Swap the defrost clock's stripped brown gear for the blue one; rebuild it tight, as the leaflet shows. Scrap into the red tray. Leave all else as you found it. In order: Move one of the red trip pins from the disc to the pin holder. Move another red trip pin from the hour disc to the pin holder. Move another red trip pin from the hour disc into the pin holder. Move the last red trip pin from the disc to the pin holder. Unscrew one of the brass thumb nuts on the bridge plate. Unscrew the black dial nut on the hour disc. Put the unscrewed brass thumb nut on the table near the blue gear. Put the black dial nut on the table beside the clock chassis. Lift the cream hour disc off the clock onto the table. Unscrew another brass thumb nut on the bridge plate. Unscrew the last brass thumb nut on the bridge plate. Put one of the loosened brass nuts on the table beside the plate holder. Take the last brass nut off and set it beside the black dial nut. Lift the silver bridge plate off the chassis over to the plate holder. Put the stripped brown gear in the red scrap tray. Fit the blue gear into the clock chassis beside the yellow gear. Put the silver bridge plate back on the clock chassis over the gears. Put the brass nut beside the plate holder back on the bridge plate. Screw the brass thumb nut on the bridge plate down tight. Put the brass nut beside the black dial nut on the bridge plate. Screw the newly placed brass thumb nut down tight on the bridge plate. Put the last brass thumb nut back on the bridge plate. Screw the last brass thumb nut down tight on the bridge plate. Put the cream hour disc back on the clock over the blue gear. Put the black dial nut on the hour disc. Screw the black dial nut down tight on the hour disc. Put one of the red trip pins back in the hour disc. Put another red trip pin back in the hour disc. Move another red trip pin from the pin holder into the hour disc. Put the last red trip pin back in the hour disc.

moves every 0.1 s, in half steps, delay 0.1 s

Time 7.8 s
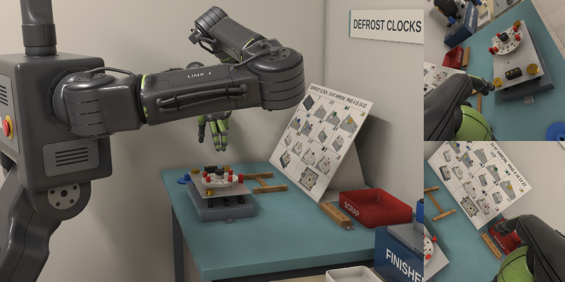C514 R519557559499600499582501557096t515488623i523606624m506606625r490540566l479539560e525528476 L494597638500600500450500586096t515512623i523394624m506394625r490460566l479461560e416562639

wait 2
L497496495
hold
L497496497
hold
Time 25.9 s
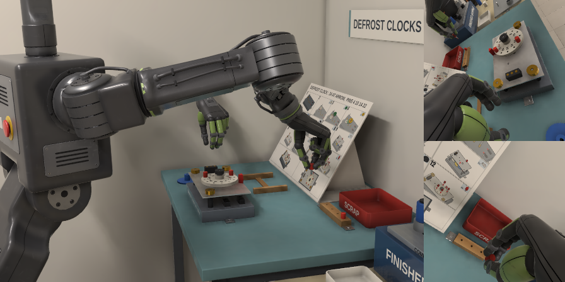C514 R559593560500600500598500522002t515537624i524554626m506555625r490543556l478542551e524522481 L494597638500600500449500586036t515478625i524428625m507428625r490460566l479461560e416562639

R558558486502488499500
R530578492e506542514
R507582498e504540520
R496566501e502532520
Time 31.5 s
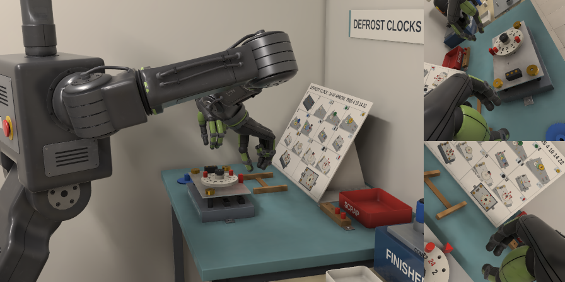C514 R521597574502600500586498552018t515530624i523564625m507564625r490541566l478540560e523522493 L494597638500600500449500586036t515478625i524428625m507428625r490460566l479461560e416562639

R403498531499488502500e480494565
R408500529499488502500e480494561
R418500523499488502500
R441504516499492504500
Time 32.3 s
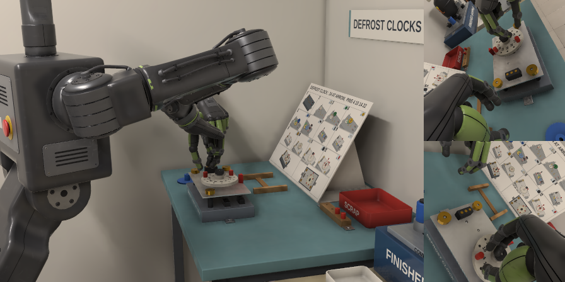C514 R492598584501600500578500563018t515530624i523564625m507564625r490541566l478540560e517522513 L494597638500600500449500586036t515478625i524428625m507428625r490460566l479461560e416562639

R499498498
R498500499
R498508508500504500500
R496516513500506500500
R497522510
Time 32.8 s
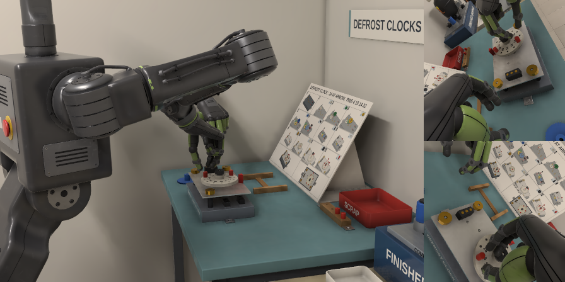C514 R491599585500600500578500562018t515530624i523564625m507564625r490541566l478540560e516522514 L494597638500600500449500586036t515478625i524428625m507428625r490460566l479461560e416562639

R498524501
R501516496
R501506496t500504500i500496500m500496500
hold
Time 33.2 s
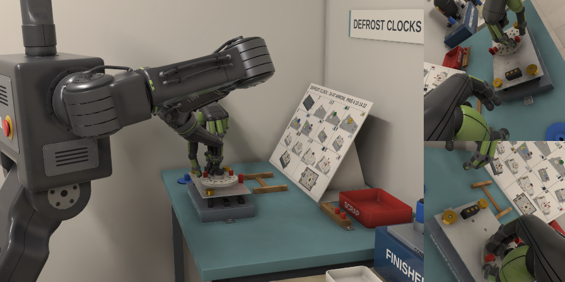C514 R491604587500600500579500561018t515530624i523563625m507564625r490541566l478540560e516526516 L494597638500600500449500586036t515478625i524428625m507428625r490460566l479461560e416562639

Rt500504500i500496500m500496500
Rt500504500i500496500m500496500
R499498498t500504500i500496500m500496500
Rt500504500i500496500m500496500
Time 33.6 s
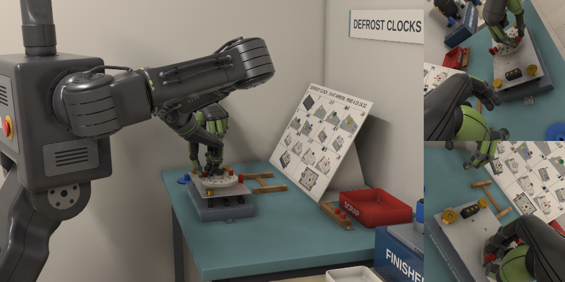C514 R491604587500600500579500561009t515535624i523559625m507559625r490541566l478540560e516526516 L494597638500600500449500586036t515478625i524428625m507428625r490460566l479461560e416562639

R499498498500498500500t500499500i501500500m500495500
Rt500501500i500499500m499500500
Rt500506498i499497499m499499499
Rt501512496i499495498m500498498r500500497l500500497
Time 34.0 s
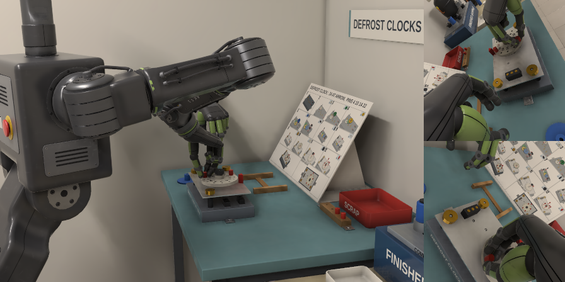C514 R491604587500600500579500561007t515535625i524557626m507555626r490541566l478540560e516526516 L494597638500600500449500586036t515478625i524428625m507428625r490460566l479461560e416562639

Rt501509497l501500497
Rt501508497m500496498r500500497
Rr500500497l501501498
Rt501508498l501500498
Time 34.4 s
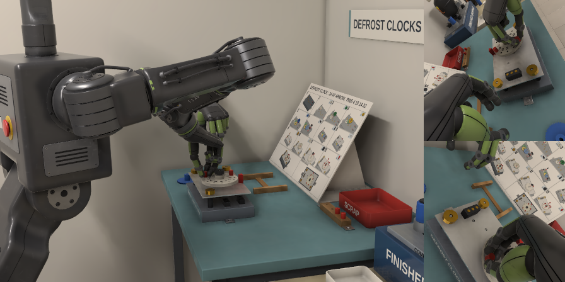C514 R491604587500600500579500561004t515538624i524557625m507556625r490541563l479540557e516526516 L494597638500600500449500586036t515478625i524428625m507428625r490460566l479461560e416562639

Ri499495499r500500497l500500498
R501498496t501509498r500500497l500500498
R502498494l500500498
Rt501509497i498494498r500501497l500501498
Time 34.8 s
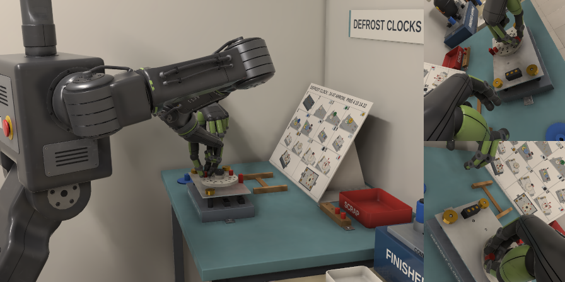C514 R491604587500600500579500561003t515538624i524557626m506556625r490540560l479540554e516526516 L494597638500600500449500586036t515478625i524428625m507428625r490460566l479461560e416562639

Rl500501498
hold
Rt502509497r499501499l500501499
R499496498i499493497l500501499
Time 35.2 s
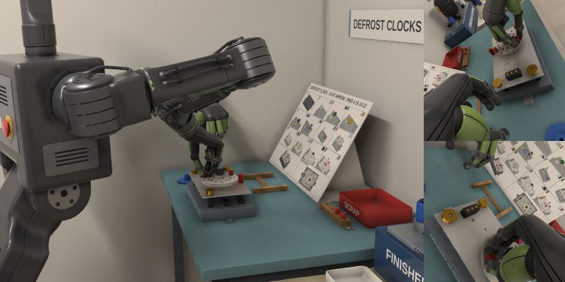C514 R491604586500600500579500561003t515538624i524557626m506555625r490541557l478541552e516526516 L494597638500600500449500586036t515478625i524428625m507428625r490460566l479461560e416562639

R499492498t502510496m500496498r500501499
R499484498r500501499
R499480498
R499476496t501511497
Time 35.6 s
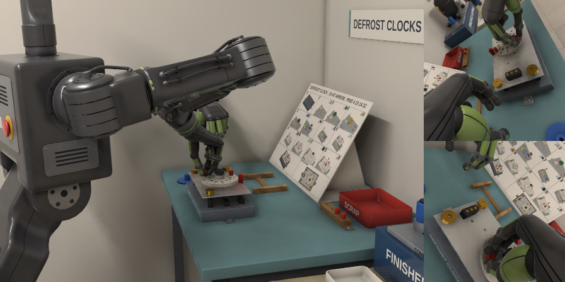C514 R491602586500600500579500561002t515538624i524556625m506555624r490542556l478542551e516524516 L494597638500600500449500586036t515478625i524428625m507428625r490460566l479461560e416562639

R501470496
R517464493500502500500
R542462486500506500500
R570470477500508500500
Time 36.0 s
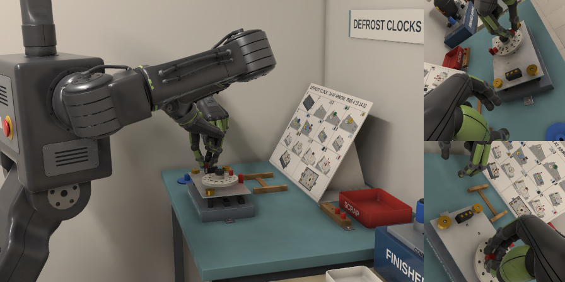C514 R494596586501600500580500561002t515538624i525556625m506555624r490543556l478542551e517520511 L494597638500600500449500586036t515478625i524428625m507428625r490460566l479461560e416562639

R590486473500510500500
R599496469502512501500
R601498470502514501500
R601496470500514500500
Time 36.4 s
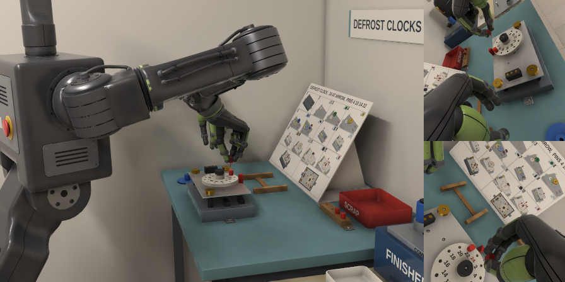C514 R511593581500600500584500555002t515538624i525556625m506555624r490543556l478542551e521520501 L494597638500600500449500586036t515478625i524428625m507428625r490460566l479461560e416562639

R599496471500512500500
R599498471500512500500
R599498471501512498500
R599496471501512498500e504502474
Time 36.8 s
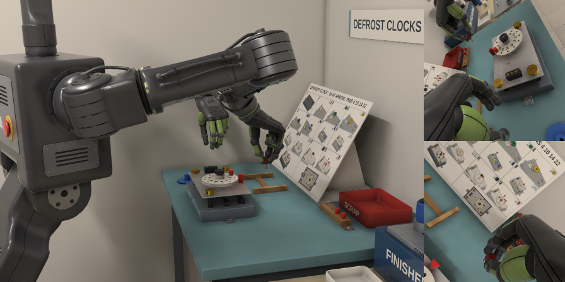C514 R533593575499600500589501546002t515538624i525556625m506555624r490543556l478542551e524522490 L494597638500600500449500586036t515478625i524428625m507428625r490460566l479461560e416562639

R597496469500514500500
R597496471500514500500t502511496i498492497
R599500471501514498500
R587518474501512498500
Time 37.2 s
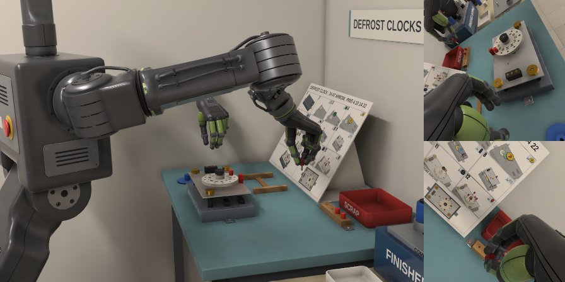C514 R555593569499600500593501538002t515538624i525556625m506555624r490543556l478542551e524523485 L494597638500600500449500586036t515478625i524428625m507428625r490460566l479461560e416562639

R569550479500508500500
R543572488
R518582495501502498500
R501572498
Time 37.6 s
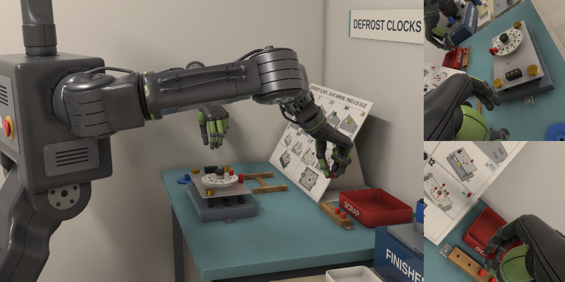C514 R570603564499600499595501532002t515539624i525556625m506555624r490543556l478542551e525530486 L494597638500600500449500586036t515478625i524428625m507428625r490460566l479461560e416562639

R496550501
R496528499
R496510499
hold
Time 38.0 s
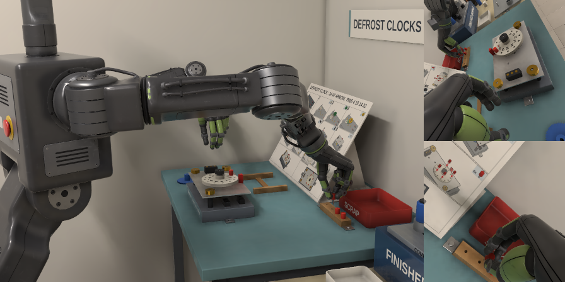C514 R571616564500600500595500531002t515539624i525556625m506555624r490543556l478542551e526537489 L494597638500600500449500586036t515478625i524428625m507428625r490460566l479461560e416562639

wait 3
R498496499
R498496501
hold
hold
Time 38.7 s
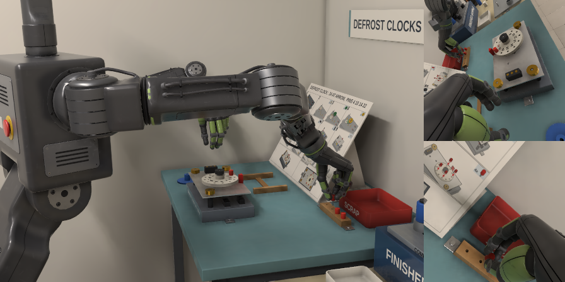C514 R571615565500600500595500531002t515539624i525556625m506555624r490543556l478542551e526536489 L494597638500600500449500586036t515478625i524428625m507428625r490460566l479461560e416562639

hold
R495502496504500495500
R493506496509500492500
R493508496506500493500
